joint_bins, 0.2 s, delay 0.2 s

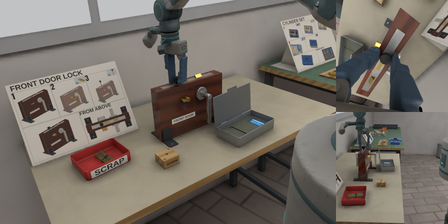R joints 0 61 60 -1 59 74, 749 -9 1005, -1 -1 -100, 96 28 -1, 31. Torso joints 326. Camera -143 516 1379, 79 -43 -44, -51 -86 -7

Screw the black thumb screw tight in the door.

127 125 135 128 124 37 89 128
